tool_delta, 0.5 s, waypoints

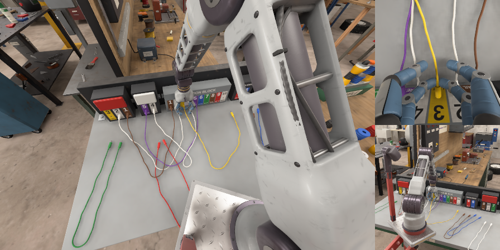R -16 545 482, 1 100 -3, -98 0 -19, 33, tips 19 -24 146, 18 24 147, -18 9 144, -18 -9 145. Base. Head 16 55. Camera 594, 0 82 57, 100 0 0

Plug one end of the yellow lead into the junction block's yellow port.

R501501499500500500524t500490489i500511489m500535503r500465502 B500500500
